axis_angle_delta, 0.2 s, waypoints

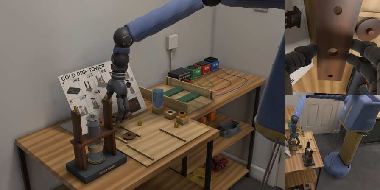R 860 45 870, 2 21 -98, -100 7 0, 52, tips 0 -37 176, 15 38 178, -15 37 178. Camera -163 981 1560, 62 -68 -39, -75 -66 -2

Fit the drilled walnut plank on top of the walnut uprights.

position: -0.5 3.0 4.6; rotation: -0.86 0.37 0.35 0.5; gripper: 3.7; thumb: 0.0 2.4 -0.7; index: 0.0 -2.1 -0.5; middle: 0.0 -2.1 -0.5
